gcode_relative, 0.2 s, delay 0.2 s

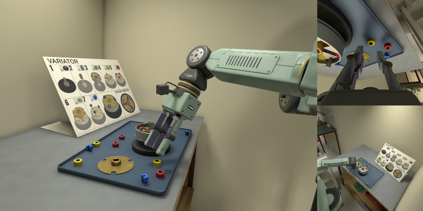R 523 355 62, 23 45 -86, -89 45 0, 31. Base. Camera 263 764 273, 53 -82 -22, -83 -55 5

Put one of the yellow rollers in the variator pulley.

G91 G1 X0.1 Y0.0 Z-2.5
